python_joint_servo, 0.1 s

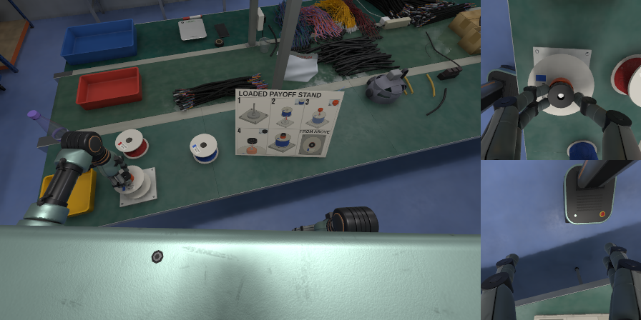R joints -42 6 135 4 -93 -86, 198 -249 143, 0 0 -100, 0 100 0, 126, tips 0 -75 146, 12 74 147, -12 74 147. L joints -3 38 92 38 -88 -164, 400 444 126, 0 0 -100, 97 26 0, 34, tips 0 27 145, 12 -25 147, -12 -23 146. Torso joints 851. Base. Camera 114 2 842, 45 1 -89, 2 -100 0
right.servo_j([-0.725, 0.099, 2.348, 0.073, -1.620, -1.501])
right.gripper.move(0.126)
right.move_thumb(0.000, -0.075, 0.146)
right.move_index(0.012, 0.074, 0.147)
right.move_middle(-0.012, 0.074, 0.147)
left.servo_j([-0.060, 0.655, 1.607, 0.655, -1.541, -2.861])
left.gripper.move(0.034)
left.move_thumb(0.000, 0.027, 0.145)
left.move_index(0.012, -0.025, 0.147)
left.move_middle(-0.012, -0.023, 0.146)
torso.move(0.851)
base.move(0.000, 0.000, 0.000)

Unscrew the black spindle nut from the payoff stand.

left.servo_j([-0.060, 0.655, 1.606, 0.655, -1.541, -2.862])
left.gripper.move(0.016)
left.move_thumb(0.000, 0.012, 0.140)
left.move_index(0.012, -0.012, 0.143)
left.move_middle(-0.012, -0.011, 0.143)
